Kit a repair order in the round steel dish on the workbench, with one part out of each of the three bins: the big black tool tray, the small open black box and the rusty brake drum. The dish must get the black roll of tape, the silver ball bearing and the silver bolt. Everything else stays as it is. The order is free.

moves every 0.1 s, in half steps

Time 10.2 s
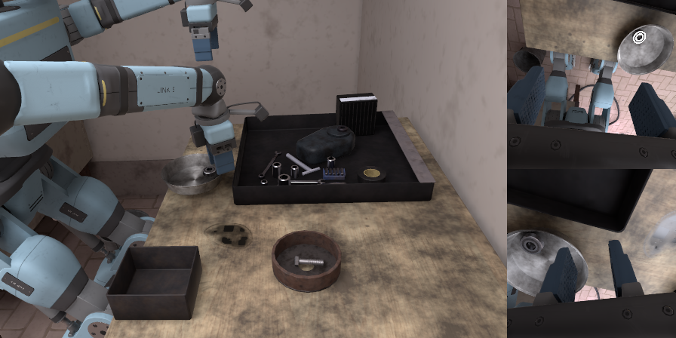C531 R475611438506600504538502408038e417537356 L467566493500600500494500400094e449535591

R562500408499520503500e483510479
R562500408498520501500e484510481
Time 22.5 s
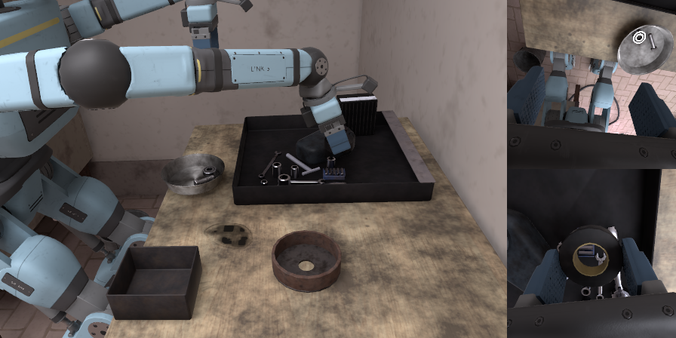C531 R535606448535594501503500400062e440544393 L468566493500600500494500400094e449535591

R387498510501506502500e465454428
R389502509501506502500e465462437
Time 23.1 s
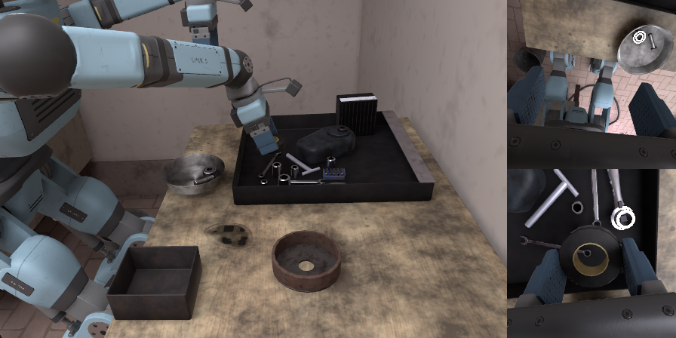C531 R498606451535594499497500400062e429532374 L467566493500600500494500400094e449535591

R389502509501506502500e474478470
R391502509501504502500e476482474
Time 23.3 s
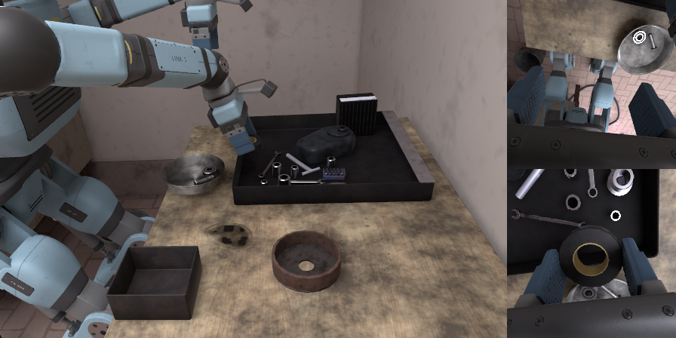C531 R486606452535594498494500400062e426529370 L467566493500600500494500400094e449535591

R391502509499504503500e479482479
R390504511501506502500e483486484
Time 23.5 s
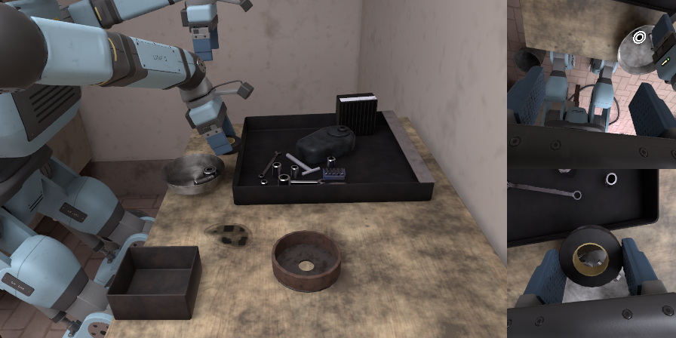C531 R474606453535594498493500400062e423527368 L467566493500600500494500400094e449535591

R390510511500506500500e488492488
R398522510498506501500e497500493
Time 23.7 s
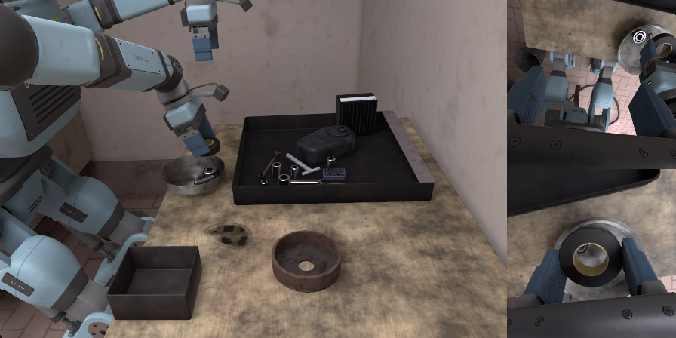C531 R462608454535594497491500400062e422526366 L467566493500600500494500400094e449535591

R412538507499506503500e505512502
R438542506501506502500e511516508
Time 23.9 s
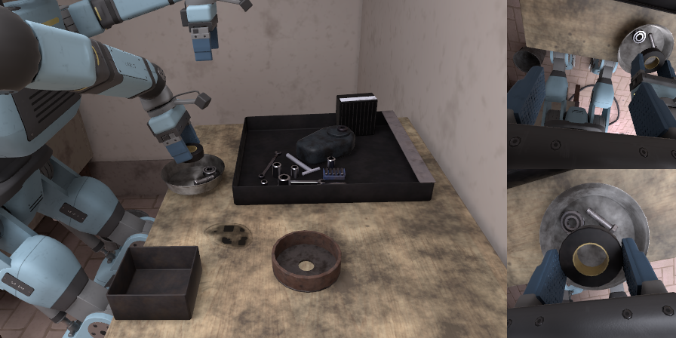C531 R453612455534594496488500401062e422527366 L467566493500600500494500400094e449535591

R468538502
R489526501
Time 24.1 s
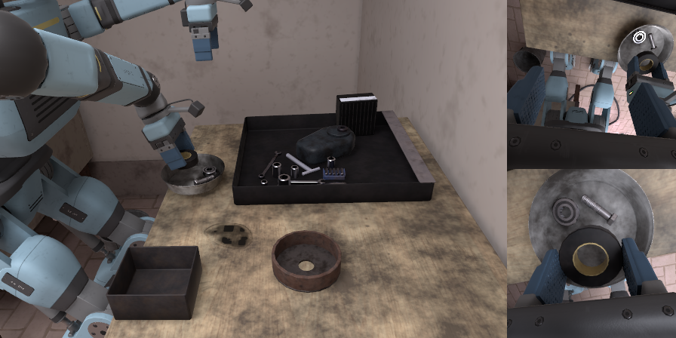C531 R450616455534594496487500401062e423529367 L467566493500600500494500400094e449535591

hold
hold
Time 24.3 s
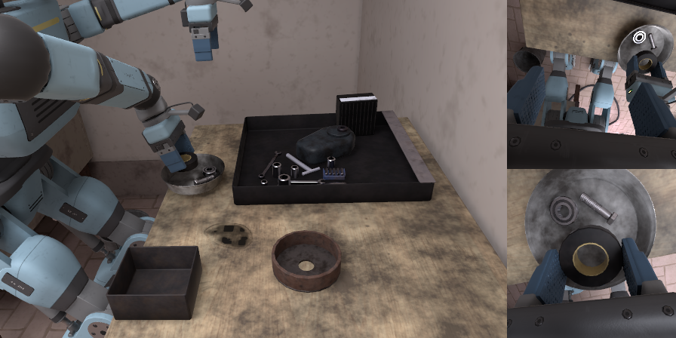C531 R450617455534594496487500401062e424530367 L468566493500600500494500400094e449535591

hold
R499510503500502500500
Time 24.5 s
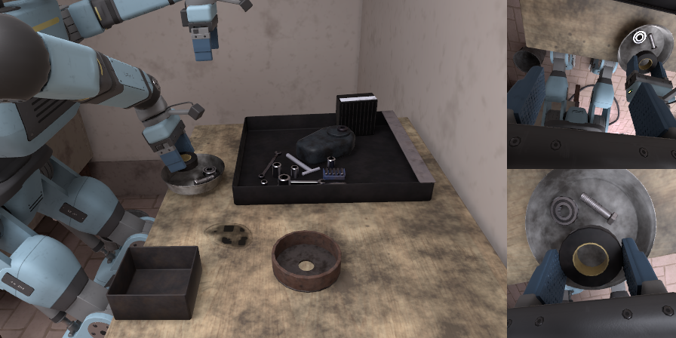C531 R450617455534594496487500401062e424530367 L467566493500600500494500400094e449535591

R499522503
R498528501
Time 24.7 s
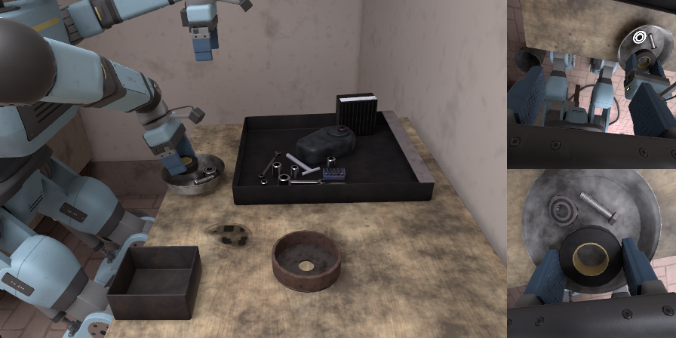C531 R450620455534594495486500401062e425532368 L467566493500600500494500400094e449535591

R498530501
R498528501
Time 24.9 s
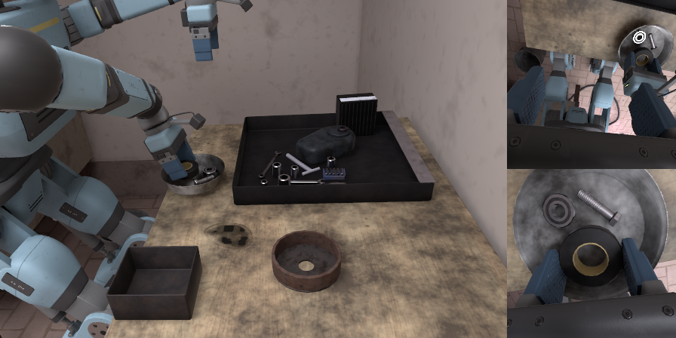C531 R450623455534594495486500401062e426534368 L467566493500600500494500400094e449535591

R498524501
R500514500
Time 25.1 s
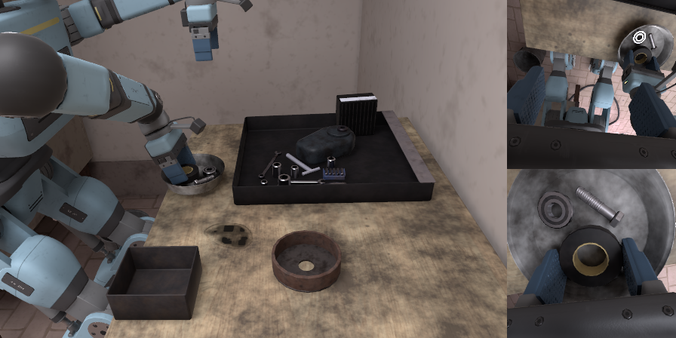C531 R450625455534594495486500401062e427536369 L468566493500600500494500400094e449535591

R500508500500500500510e503498505
R500504500500500500509
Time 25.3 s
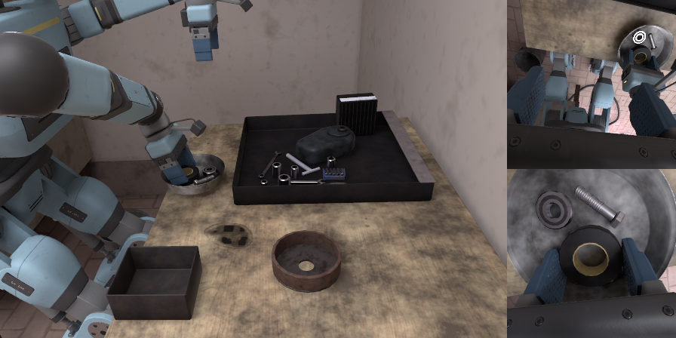C531 R450626455534594495486500401062e427536369 L467566493500600500494500400094e449535591

hold
hold
hold
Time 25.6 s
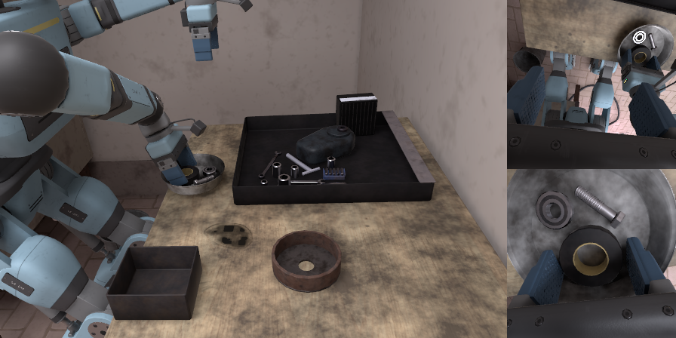C531 R450626455534594495486500401071e427536369 L467566493500600500494500400094e449535591

hold
R498484501501500506500
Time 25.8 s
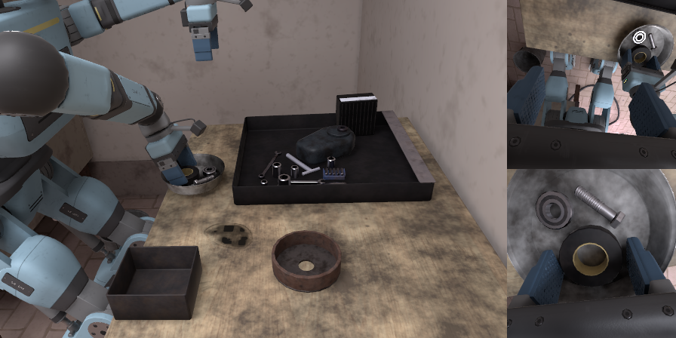C531 R450626455534594495486500401071e427536369 L467566493500600500494500400094e449535591

R498462501502500513500
R496436497503500514500
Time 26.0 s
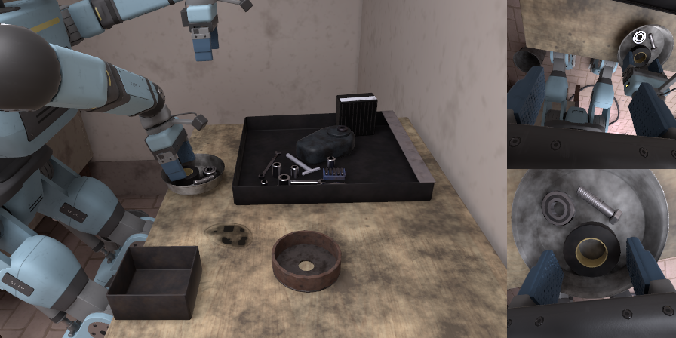C531 R450620455528596496486500401071e426534368 L468566493500600500494500400094e449535591

R493416495503500514523e470452479
R485408487501500515500e463448474
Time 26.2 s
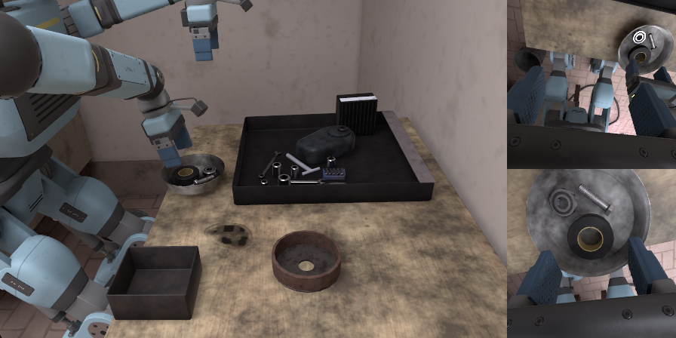C531 R449610454523597497486500401086e422528365 L468566493500600500494500400094e449535591

R477412476501500515500e455462462
R461432457503500516500e442478446
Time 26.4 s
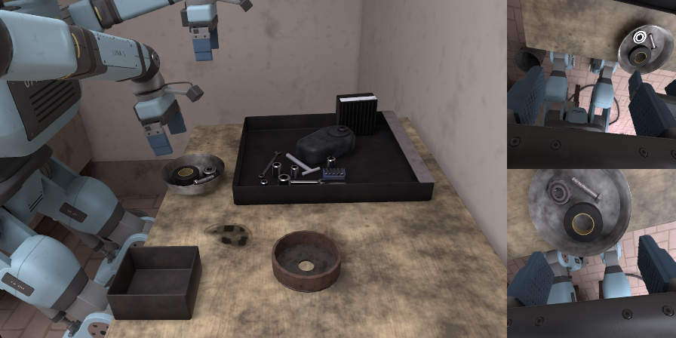C531 R447603452519598497486500401094e417524361 L467566493500600500494500400094e449535591

R448456439503500516500e433490435
R443478432501500515500
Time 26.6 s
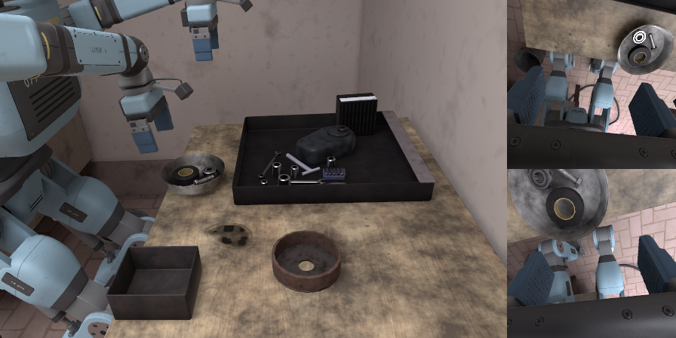C531 R439597444511599499486501401094e410522354 L467566493500600500494500400094e449535591

R444494434501500515500
R456502450502500517500
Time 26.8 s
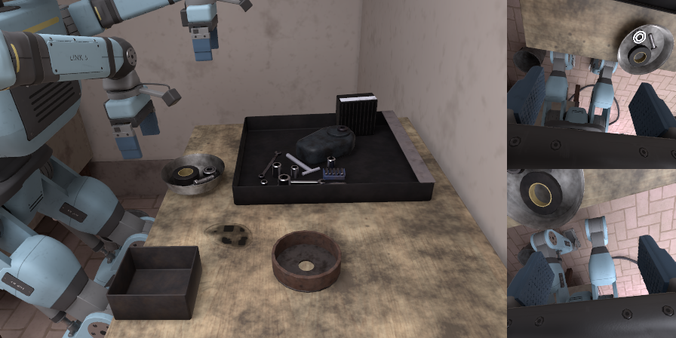C531 R433596437506600500487501401094e402524346 L467566493500600500494500400094e449535591

R472504469501500515500
R487504486500500509500
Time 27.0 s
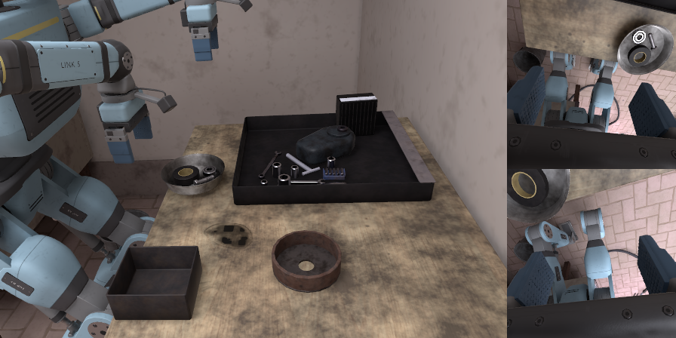C531 R431597435501600500487500401094e399526343 L467566493500600500494500400094e449535591

hold
R500500500
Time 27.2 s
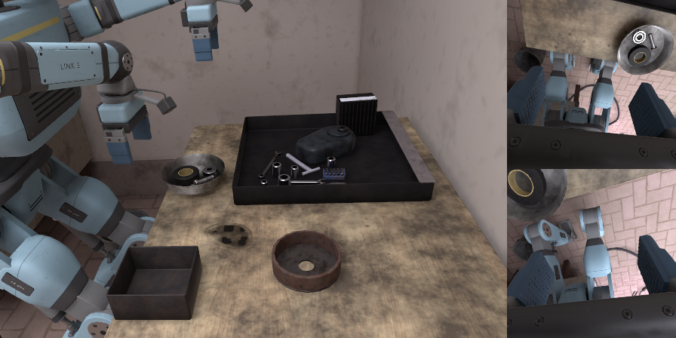C531 R431597434500600500487500401094e398527343 L467566493500600500494500400094e449535591

hold
hold
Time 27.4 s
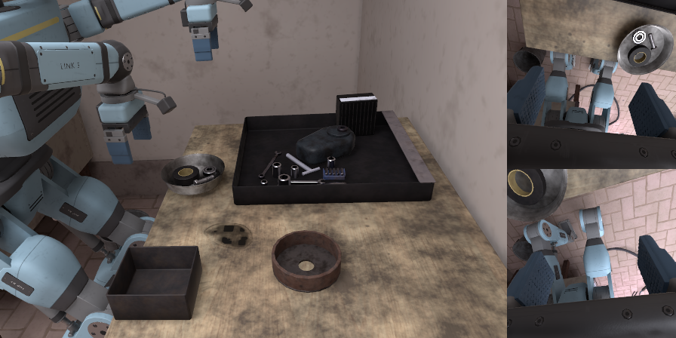C531 R431597434500600500487500401094e398527343 L467566493500600500494500400094e449535591

hold
R500500500
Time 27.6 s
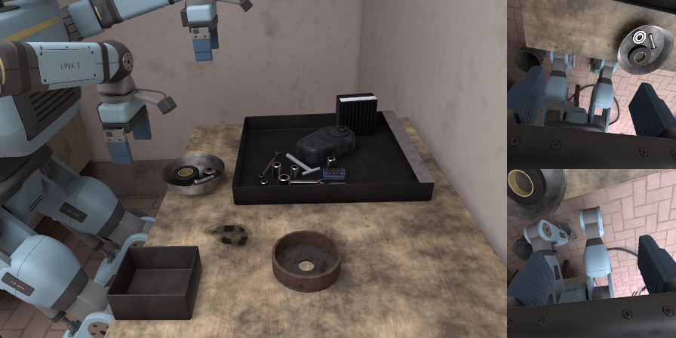C531 R431597434500600500487500401094e398526343 L467566493500600500494500400094e449535591

hold
hold
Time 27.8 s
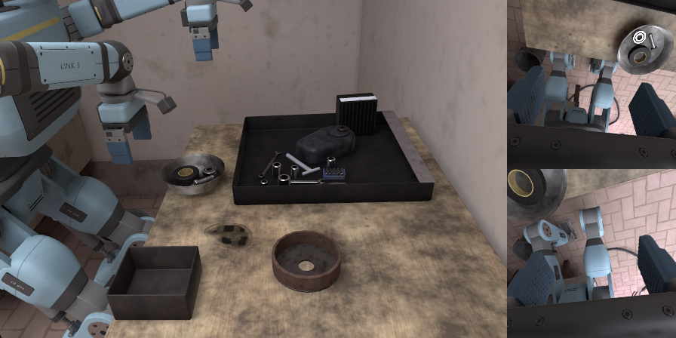C531 R431597434500600500487500401094e398526343 L467566493500600500494500400094e449535591

done
